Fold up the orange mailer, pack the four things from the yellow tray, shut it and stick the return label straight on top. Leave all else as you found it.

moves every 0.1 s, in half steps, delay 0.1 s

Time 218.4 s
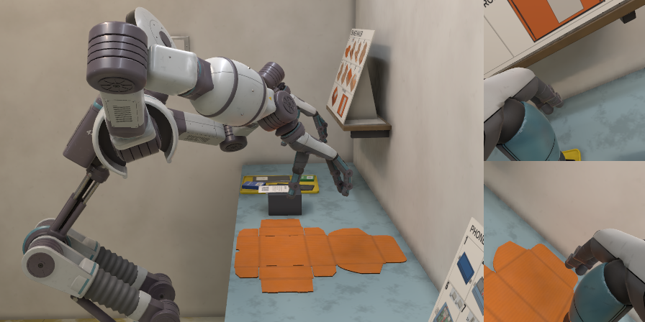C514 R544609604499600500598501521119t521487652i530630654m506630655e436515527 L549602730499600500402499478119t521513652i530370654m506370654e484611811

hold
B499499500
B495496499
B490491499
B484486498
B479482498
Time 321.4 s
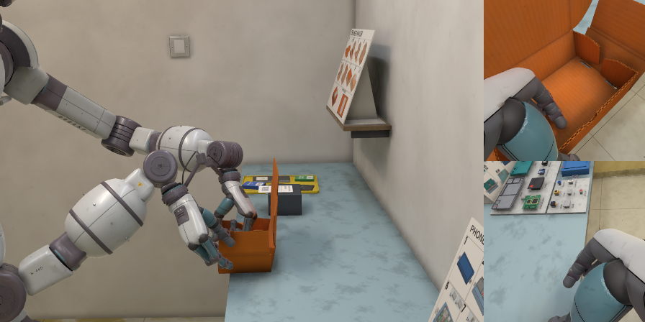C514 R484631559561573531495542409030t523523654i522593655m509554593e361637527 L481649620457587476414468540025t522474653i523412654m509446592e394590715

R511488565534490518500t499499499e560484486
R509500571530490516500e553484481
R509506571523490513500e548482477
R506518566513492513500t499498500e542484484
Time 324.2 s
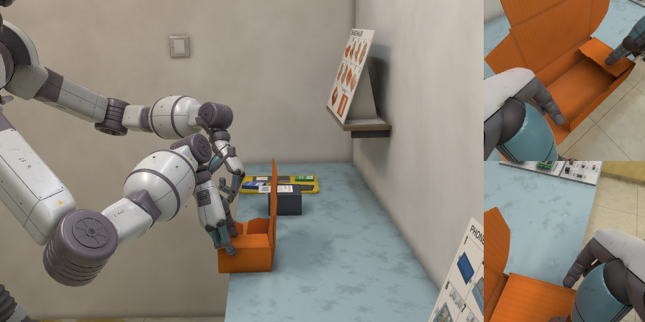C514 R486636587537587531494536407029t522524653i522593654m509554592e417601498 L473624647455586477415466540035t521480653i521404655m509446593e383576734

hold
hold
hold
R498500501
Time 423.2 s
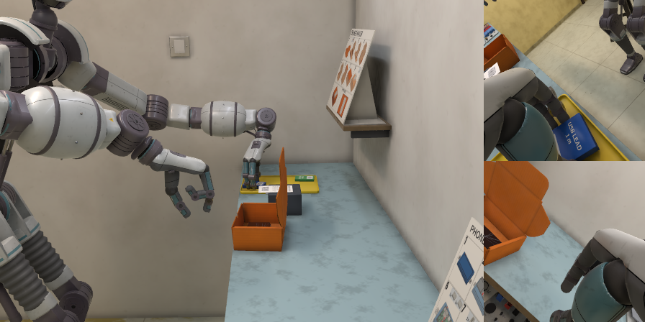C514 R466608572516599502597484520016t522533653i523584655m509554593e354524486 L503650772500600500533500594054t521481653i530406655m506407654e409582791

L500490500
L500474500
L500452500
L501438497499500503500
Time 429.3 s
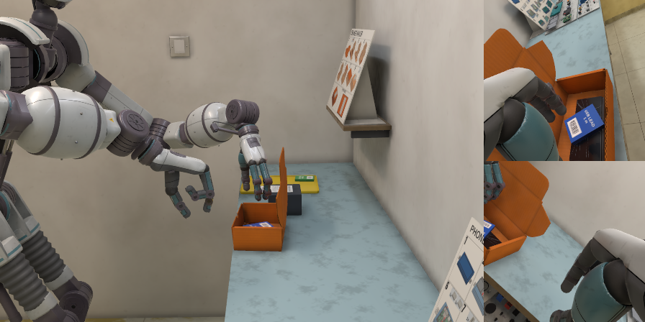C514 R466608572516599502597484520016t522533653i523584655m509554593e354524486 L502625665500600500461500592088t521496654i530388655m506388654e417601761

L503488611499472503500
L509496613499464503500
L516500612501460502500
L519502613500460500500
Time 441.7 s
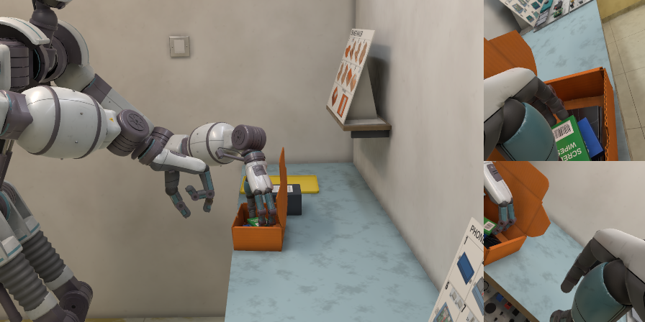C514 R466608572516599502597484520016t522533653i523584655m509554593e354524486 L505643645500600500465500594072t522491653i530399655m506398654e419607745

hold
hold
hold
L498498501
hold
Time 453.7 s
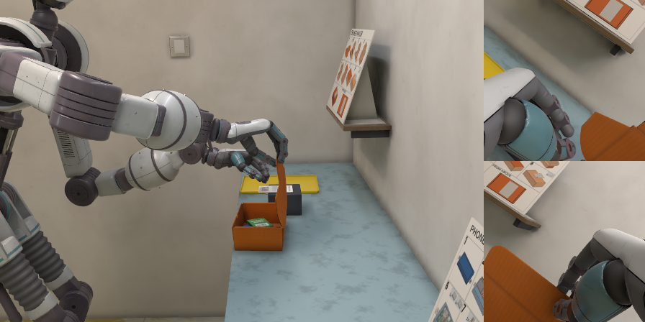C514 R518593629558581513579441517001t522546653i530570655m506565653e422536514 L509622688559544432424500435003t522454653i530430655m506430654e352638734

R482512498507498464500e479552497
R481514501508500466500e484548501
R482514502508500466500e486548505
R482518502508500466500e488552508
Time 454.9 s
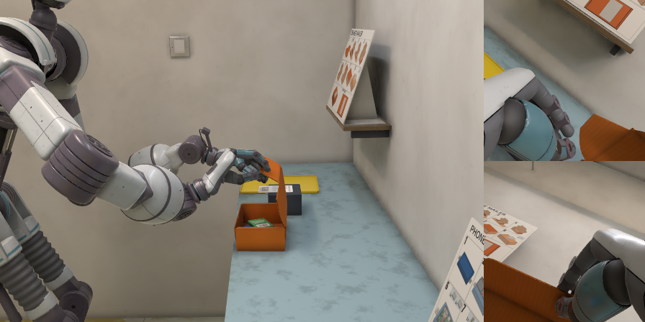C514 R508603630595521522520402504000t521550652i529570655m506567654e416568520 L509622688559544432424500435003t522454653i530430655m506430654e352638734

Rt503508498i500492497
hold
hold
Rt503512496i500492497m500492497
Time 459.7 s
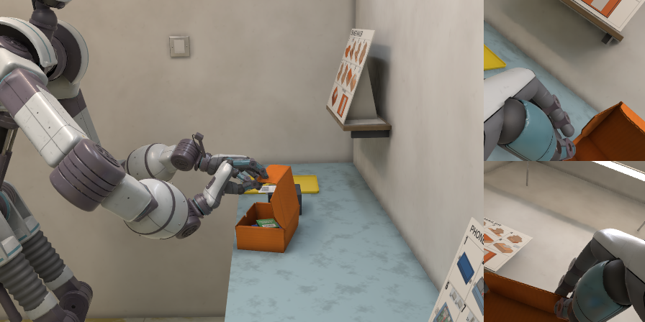C514 R507607630597511522511401503000t521548652i529566654m505565652e417572524 L503624679558545432424500435003t521454653i530430655m506430654e357632754

L500500500
hold
hold
hold
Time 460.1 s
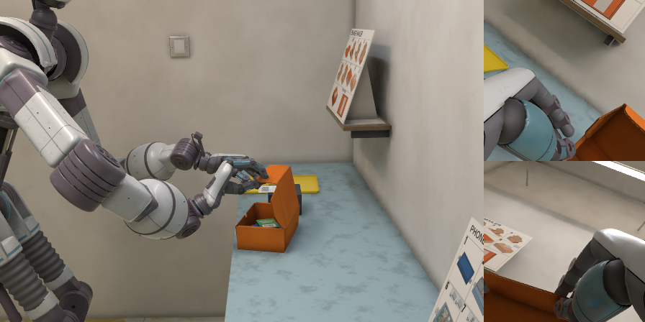C514 R507607630597511522511401503000t521548652i529566654m505565652e417572524 L503624680558544432424500436003t522454653i530430655m506430654e356630758

L539496507496524493500t500504500i500497500m499496500
L573490515493546486500t500507500i500493500m499493500
L582486529493546486500t500510500i500490500m500490501
L562492523495536489500t500511500i500489500m500489501
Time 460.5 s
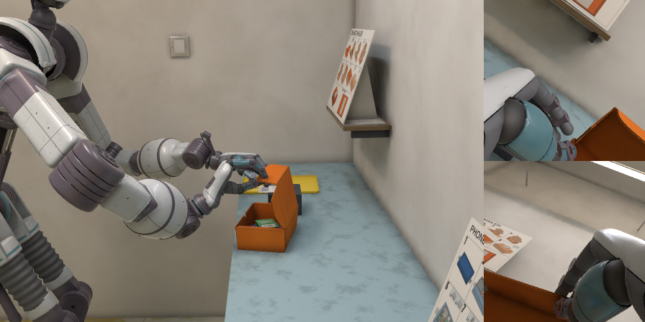C514 R507607630597511522511401502000t521548652i529566654m505565652e417572524 L511623681546539420413504452013t521459653i530425655m505425654e366623769

L546490515496530491500t500511500i500489500m500489500
L543490510496530491500t500511500i500489500m500489500
L544492511494528492500t500511500i500490500m500489500
L541494514496524493500t500510500i500491500m500491500
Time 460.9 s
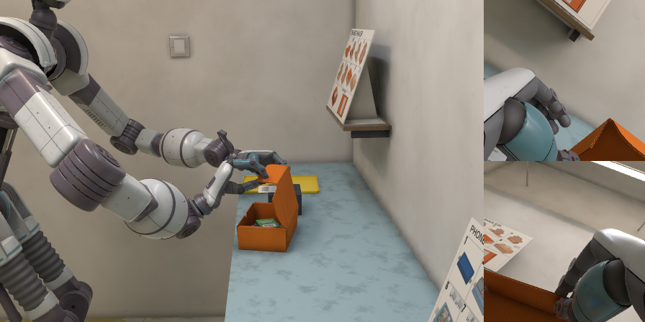C514 R507607630597511522511401502000t521548652i529566654m505565653e417572524 L520620683530534411405509471041t521472653i530411655m506411655e384605787

L537496511497520495500t500506500i500495500
L534494508498520494500
L534494508498520494500
L536494510499520496500e575414504
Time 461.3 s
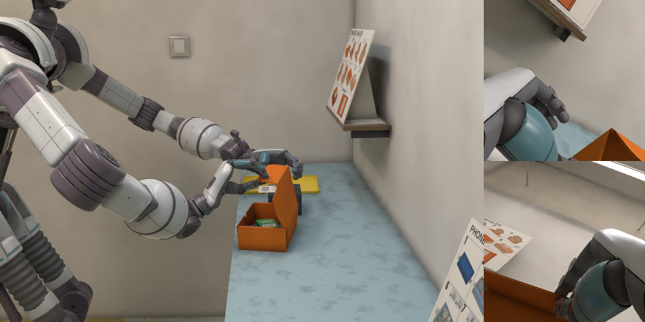C514 R507607630597511522511401502000t521548652i529566654m504565653e417572524 L527619684518530406402513485055t521480653i530404655m506404655e401584795

L534500494501516497500e566444487
Rt504519493i500487494m502488494 L534506468501512497500e556476469
L522508447499504498500
L503510437494496499500
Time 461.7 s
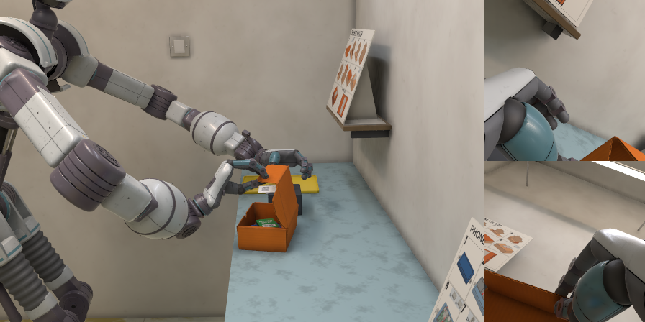C514 R507607630597511522511401502000t521548652i529566654m505565653e417572524 L534619681509528405401516495056t521480653i530404655m506404655e415572792

L485510438491488501500
L477508441488484501500
L479502444490486500500
L485502450492494498500
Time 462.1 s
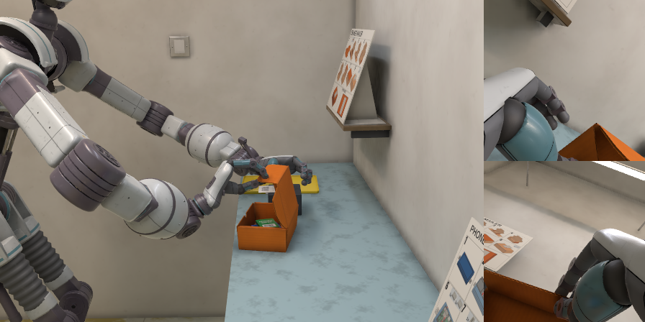C514 R507607630597511522511401503000t521548652i529566654m505565653e417572524 L531621668516523404402515487055t521480653i530404655m506404655e411587785

L494498463
L499500481
L501502494500500500500t501501500
hold
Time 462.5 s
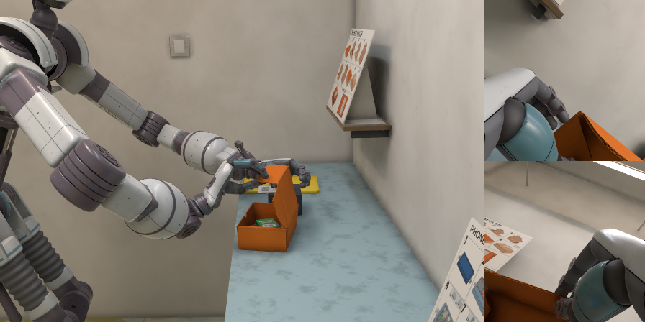C514 R507607630597511522511401502000t521548652i529566654m505565653e417572524 L530620662517520404402515486056t521480653i530404655m506404655e407596779

hold
L499500496t500499500i500503500m500504500
L500500493i500505500m500505500
L500500490500502500500i500505500m500505500
L500500490i500505500m500505500
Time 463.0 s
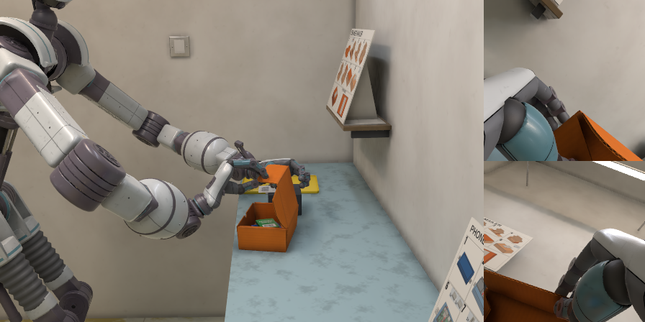C514 R507607630597511522511401503000t521548652i529566654m505565653e417572524 L530620662517520404402515486052t521480653i530407655m506407655e408596778

Ri500488495 L500498490i500505500m500505500
L499500488i500505500m500505500
L500498490i500505500m500505500
L500500490501502502500i500505500m500505500
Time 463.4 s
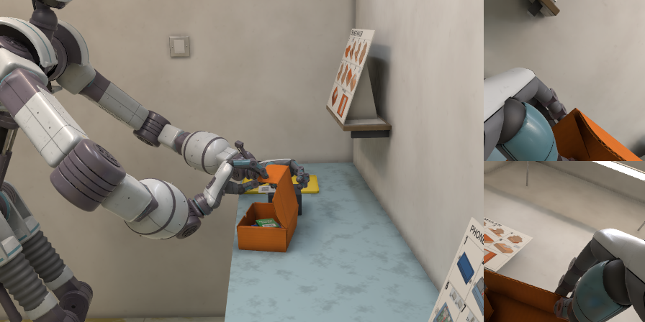C514 R507607630597511522511401503000t521548652i529566654m505565653e417572524 L530620660516520403402515487046t521479653i530413655m506413655e409596778

L500500493i500505500m500505500
L502500492i500505500m500505500
L499502491i500505500m500505500
L500500490502500499500i500505500m500505500
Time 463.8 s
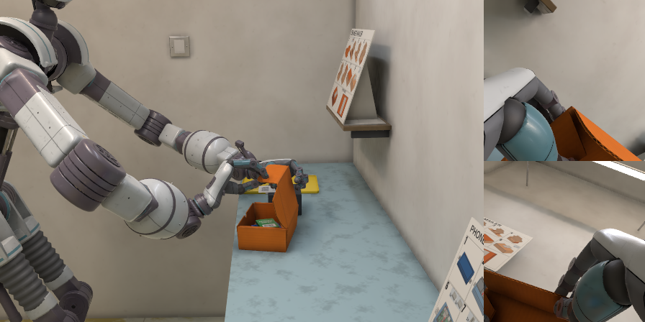C514 R507607630597511522511401503000t522548652i529566654m505565653e417572524 L530620658515521403402515488039t521479653i530420655m506420655e410595777

Rt503519493m502487493 L502500492i500505500m500505500
L502500492i500505500m500505500
Li500505500m500505500
L499500498500502500500i500506500m500505500
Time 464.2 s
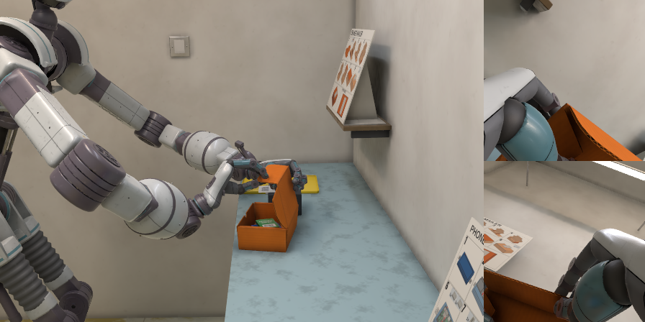C514 R507607630597511522511401503000t522548652i529566654m505565653e417572524 L529620656515522404402515488034t521480653i530426655m506426655e410596776

L500500500i500506500m500506500
Li500506500m500501500
Lt501490500i500502499m500502499
Lt501483498i500505497m500503497
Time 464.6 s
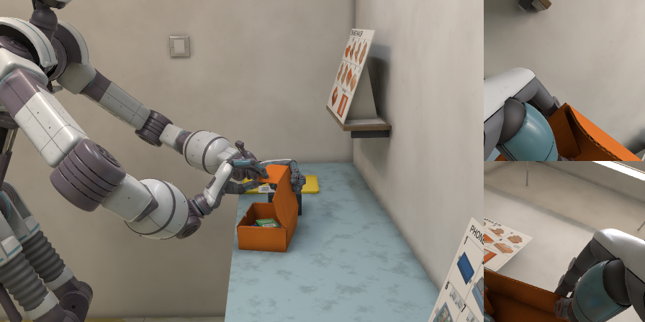C514 R507607630597511522511401502000t522548652i529566654m505565653e417572524 L529620656514521403402515489029t521481653i530433655m506430656e411595776

Lt501478497i500508496m501506497
Li499509496
Lt500482497i499511497m501509498
Li499510497m500508498
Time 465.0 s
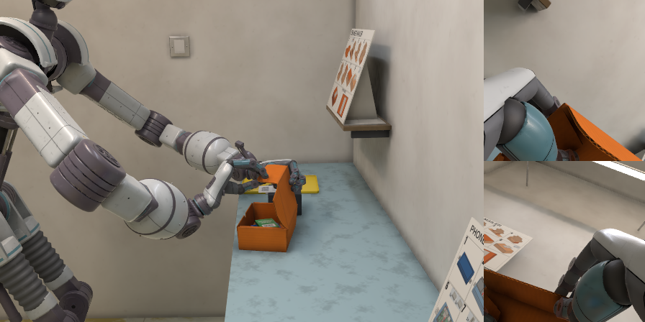C514 R507607630597511522511401502000t522548652i529566654m505565653e417572524 L529620656514521403402515489009t522465652i530437653m506433653e411595776

Lt501491498i500511497m500509497
Lt501489498i500512496m500509497
hold
hold
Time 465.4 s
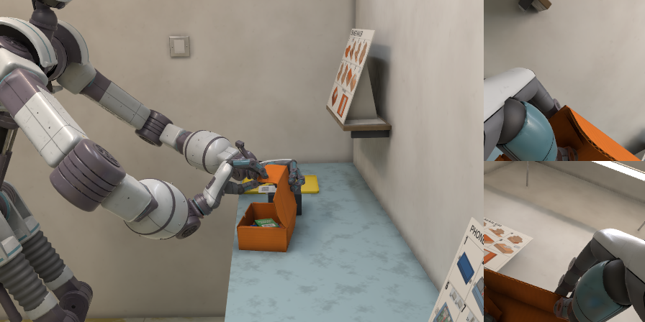C514 R507607630597511522511401502000t522548652i529566654m505565653e417572524 L530620656514521403402515489007t521465653i530440654m506436654e411595777

Lt501488497
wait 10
Rt502519493i500489496m502486492 L497502509500496500500t500494498i499505498m500504498
L495504521500492500500t501500500i500501500m500501500
L495506528497492499500t501500500i500499500m500499500
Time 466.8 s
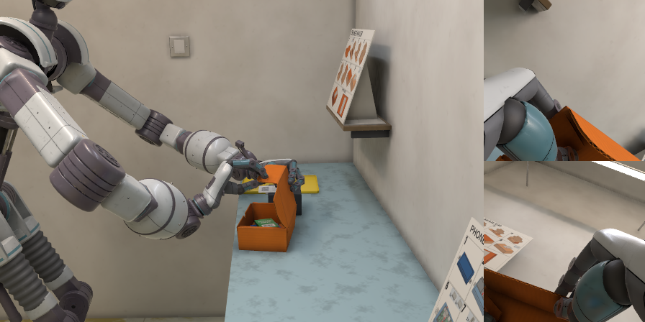C514 R507607630597511523511401502000t522548653i529566654m507565653e417572524 L530620657515521403402515488007t521466653i530440654m506437654e410596777

Rm497487493 L496506529497492499500t500501500i500499500m500499500
L497504531499492498500i500498500m500499499
L496504529500492500500i500500499
Rm501486492 L495504532499492498500t500503500i501493501m500496499
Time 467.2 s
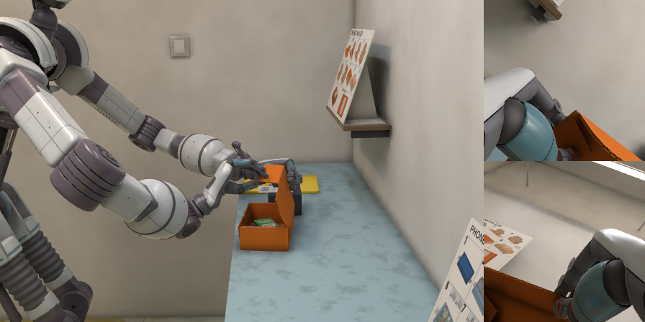C514 R507607631597511523511401502000t522548653i530566654m506565653e417572524 L529620662520520404403516483013t522468653i531437655m505433656e403601777

L495504532499492498500t500506500i500493498m501487500
L499504542503498501500t500510500i500479499m501478501
L504498553507504500500t500512500i499478499m501483498
L500488575508504497500t500512500i499478500m500488499
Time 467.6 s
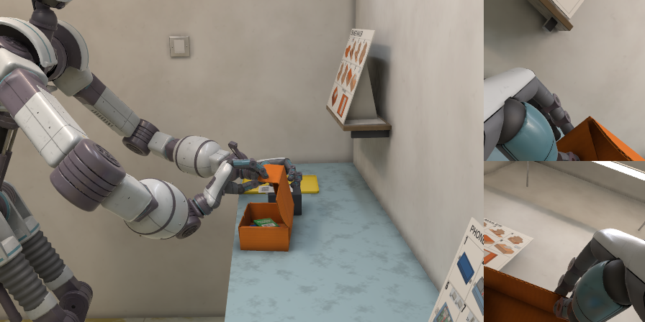C514 R507607631597511523511401502000t522548653i530566654m504565653e417572524 L528621669524521405404516479032t521475653i531426653m506419656e398603779

L485488585508500494500t500509500i499488501m500493499
L467482566512494482500m499494500
L454480531519490470500t500501500
L446480510521488464500t500499500m500498500
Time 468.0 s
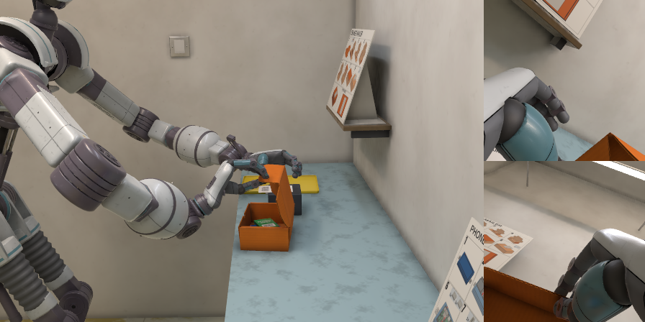C514 R507607631597511523511401503000t522548653i530566654m504565653e417572524 L526618685526526407405524480062t521487653i530404654m506406654e394595791

L446478505522486458500t500498500
L443480505526484456500t500497500
L436480502528482452500t500497500
L433478502528482449500t500497500e395574434
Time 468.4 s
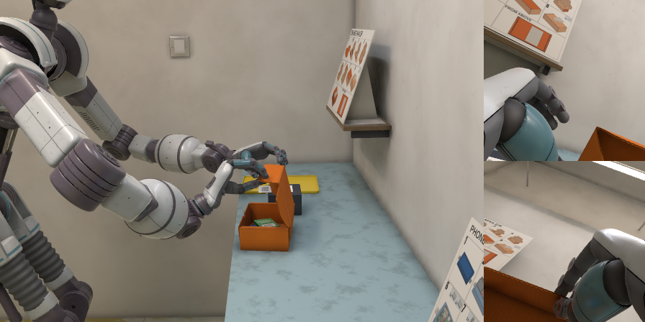C514 R507607631597511523511401503000t522548653i530566654m504565653e417572524 L515614687542532415417552478061t521485653i530404655m506404654e373611784

L451488502520486462500t500497500e426548451
Lt500497500e467520476
hold
hold
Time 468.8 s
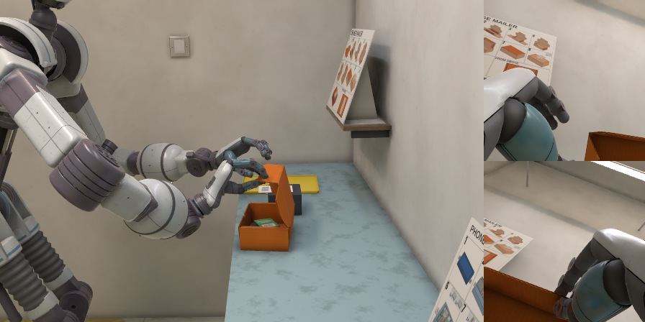C514 R507607631597511523511401503000t522548653i530566654m504565653e417572524 L505611688558531425436574481058t522482653i530404655m506404654e358622775

L502502499500500500500
hold
L497498492502498496500t500497500i500503500m500502500
L494498480508496487500t500494500i500506500m500506500
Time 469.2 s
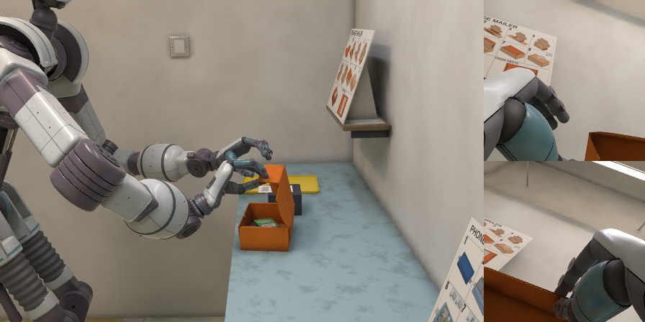C514 R507607631597511523511401503000t522548653i530566654m504565653e417572524 L506611688558531425436574481057t522481653i530404655m506404654e358622774

L490496468513492477500t500491500i500509500m500509500
L487496463517490472500t500490500i500505500m500510500
L487496463517488472500t500497500i500505500m500505500
L488496465517490472500t500497500i500504500m500503500
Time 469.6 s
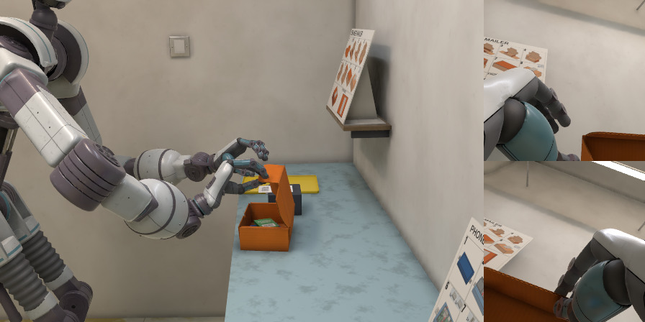C514 R507607631597511523511401503000t522548653i530566654m504565653e417572524 L504610683566528430447584485039t522472653i530412655m506413654e355627765

L490496463517490472500t500501500i500501500m499500500
L490496463518490473500t500495499i500503499m500502499
L489498462516490474500t500499500i500501500m500501500
Rt500519493i499490496 L488498465515490473500t500499500i500501500
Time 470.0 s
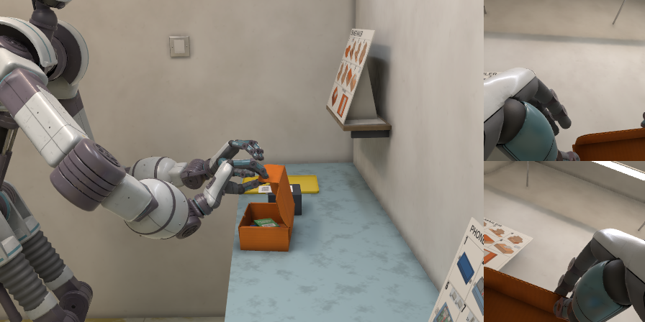C514 R507607631597511523511401503000t522548653i530566654m504565653e417572524 L502609676576522439466594493034t522470653i530415654m506415654e351633753

L492496460515490473500t500494499i500504499m500502500
L499496452516490474500t500499500i500500501m500500501
L509496446514492478500t500498500i500501500m500501500
L529496447508496487500t499502501i500498501m500499501
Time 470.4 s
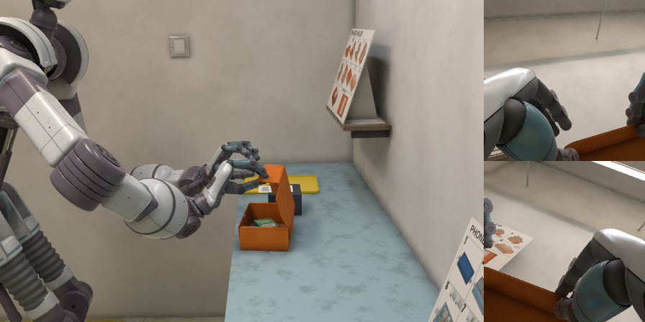C514 R507607631597511523511401503000t521548653i529566654m504565653e417572524 L500608668584514447485599502028t522466652i530418654m506417654e350637741

L547496456i500499500m500499500
L554494473
L545496489
L525498498
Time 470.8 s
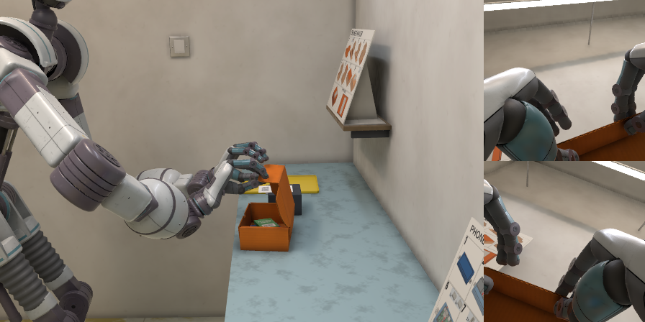C514 R507607631597511523511401503000t521548653i529566654m504565653e417572524 L508607659585510449491599505031t521468653i530417655m506416655e359638732

hold
hold
hold
L502500499
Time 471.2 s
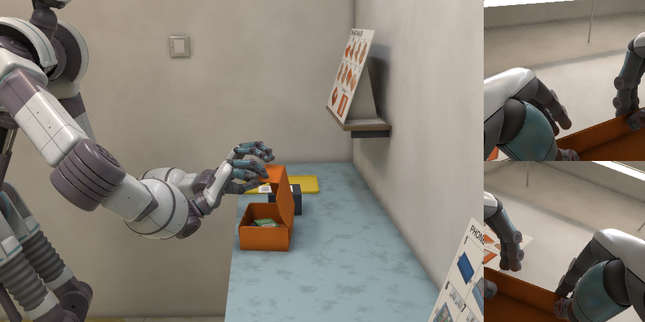C514 R507607631597511523511401503000t521548653i529566654m504565653e417572524 L511607659585510449491599505031t521468653i530416655m506416655e362637732

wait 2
L501500497
hold
L502500499
hold
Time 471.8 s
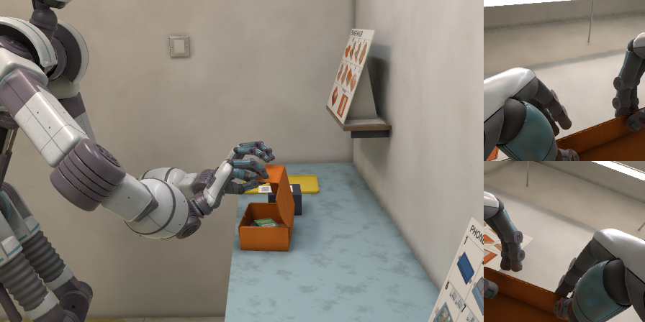C514 R507607631597511523511401503000t521548653i529566654m504565653e417572524 L512606658585511449491599505031t521468653i530416655m506416655e362637732

Lt500498500i500502500m500501500
Lt500495500i500505500m500505500
Lt500494500i500505500
Lt500495500i500506500m500505500
Lt500495500i500506500m500505500
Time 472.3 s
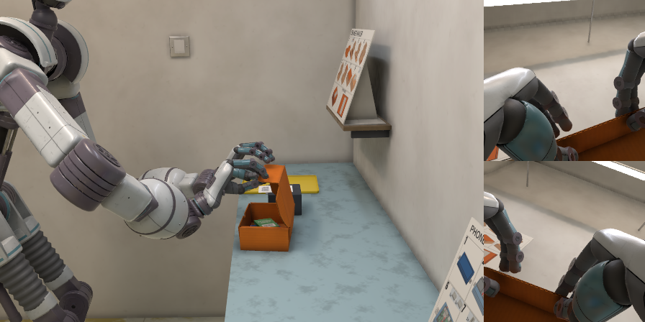C514 R507607631597511523511401503000t521548653i529566654m504565653e417572524 L512606658585511449491599505023t521463653i530421655m506420655e362637732

Lt500495500i500506500m500505500
Lt500495500i500506500m500506500
Lt500495500i500506500m500506500
Lt500495500i500506500m500506500
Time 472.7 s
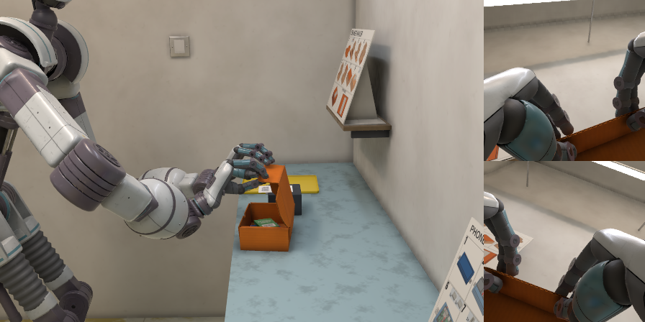C514 R507607631597511523511401503000t521548653i529566654m504565653e417572524 L512606658585511449491599505010t521457653i530428655m506426655e362637732

Lt500500499i500506500m500506500
Lt500501499m500506499
Lt500493498i500504498m500501499
Lt501483495i500508496m500502498
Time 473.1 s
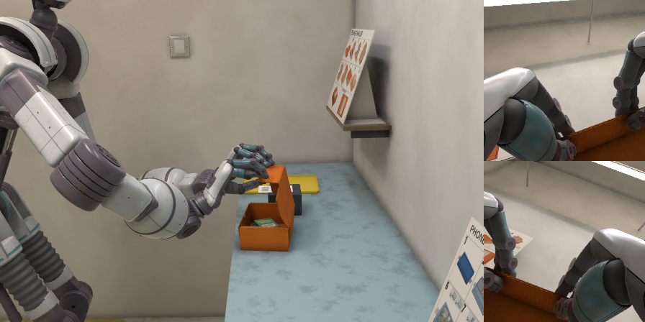C514 R507607631597511523511401503000t521548653i529566654m504565653e417572524 L512606658585511449491599505002t521457653i530434655m506434655e362637732

Lt503475492i499513494m500504497
Lt503475491i499515493
Lm501505497
Li500516493
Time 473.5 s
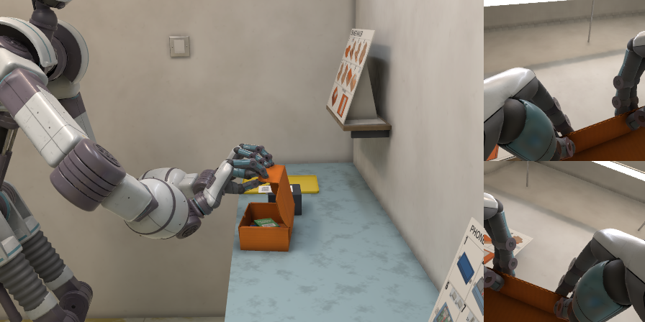C514 R507607630597511523511401502000t521548653i529566654m504565653e417572524 L512607658585511449491599505000t521452653i529435654m505434653e362637732

hold
L498498501
hold
L498498501
hold
Rt499519493i500490496
R500500500500500500500
hold
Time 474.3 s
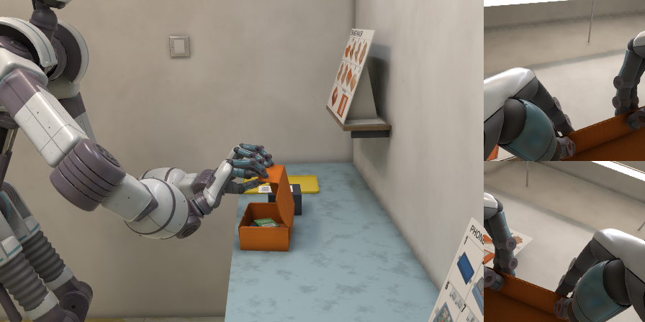C514 R507606630597511523511401502000t521548653i529566654m504565653e417572524 L512607658585511449491599505000t522452653i530435654m506434653e362637732

hold
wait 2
R500500500500500500500
hold
hold
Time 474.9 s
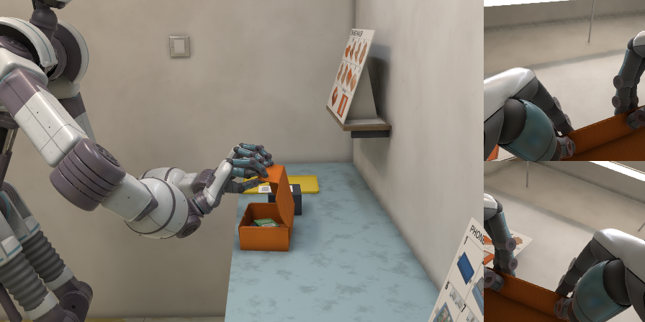C514 R507606631597511523510401503000t521548653i529566654m504565653e417572523 L512606658585511449491599505000t522452653i530434654m506434653e362637732

hold
Rt500517494i500491497m502488493
Rt500508497i500496498m501495497
Rt500499500i500500499m501500500
Ri500501500m500501500
hold
Rt500499500i500501500m500500499
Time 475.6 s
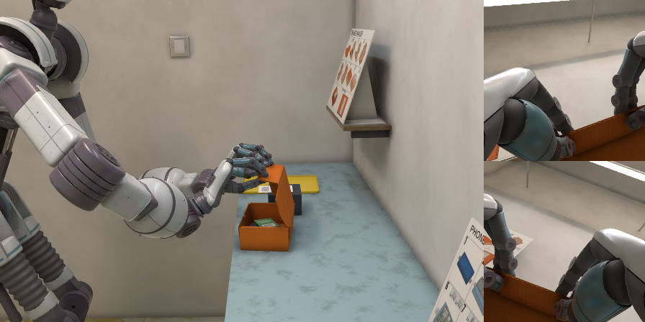C514 R507606631597511523510401503001t521546653i529568654m504567653e417572523 L511606658585511449491599505000t522452653i530434655m506434653e362637732

Rt500498500i500501500m500501500
Rt500494500i500507500m500507500
Rt500491500i500510500m500510500
Rt500489500i501512500m501514501
Rt500488500i501511500m501513501
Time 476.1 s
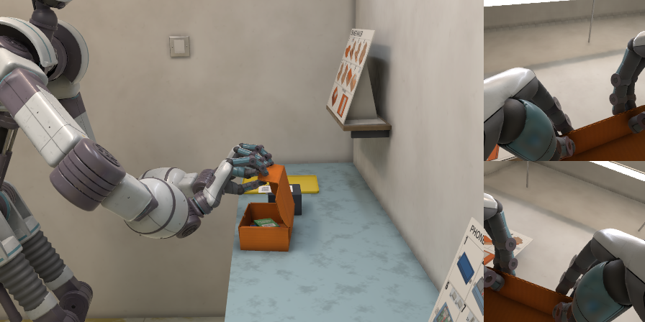C514 R507606631597511523510401503012t521541653i529575654m504573653e417572523 L511606658585511449491599505000t522452653i530434655m506434653e362637732

Ri501508500m501509501
hold
hold
hold
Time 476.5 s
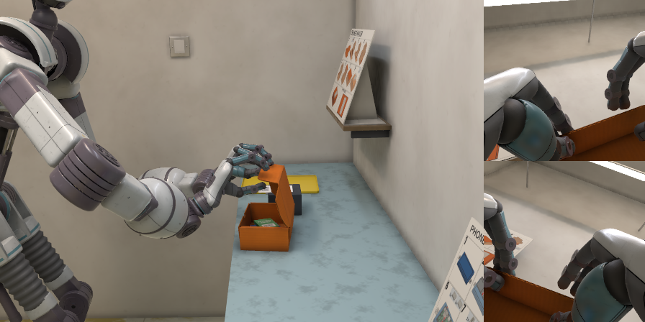C514 R507606631597511523510401503036t521530653i530586654m505586654e417572523 L511606658585511449491599505000t522452653i530434655m506434653e362637732

R487504495499502503500
R468510485
R452510475498502501500
R445506469498502501500
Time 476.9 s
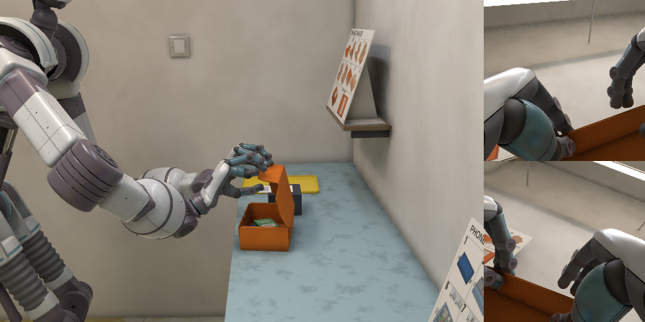C514 R504607629597512522512401503037t521529653i530587654m505586654e415572522 L512606658585511449491599505000t522451653i530434655m506434653e362637732

R449504453499502503500e463480460
R454504432503498505500e455466451
R472510420513492515500e450456444
R493516422525486529500 L500500500
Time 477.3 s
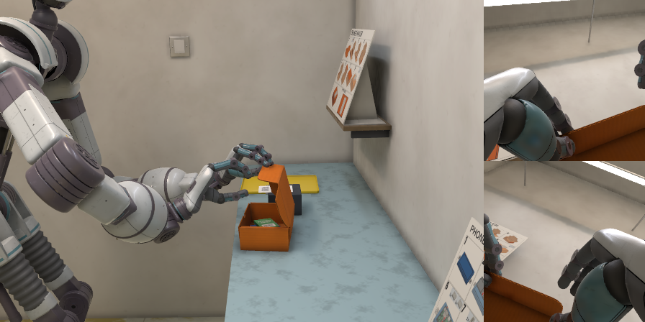C514 R493608620597514522514401503037t521529653i530587654m505586654e407568514 L511606658585511449491599505000t522451653i530434655m506434653e362637732

R512522432531482539500
R521520438535480544500
R520524440535478544500
R518526442535480544500
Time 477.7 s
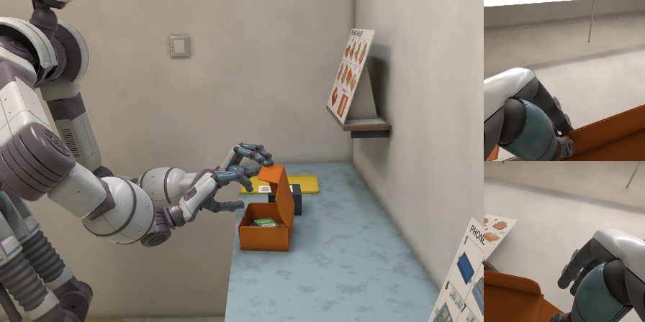C514 R494613606588531537538409486037t521529653i530587654m505586654e397558504 L511606658585511449491599505000t522451653i530434655m506434653e362637732

R514520457527486533500
R509508477514492517500e489476488
R503504491506496508500
R503502493
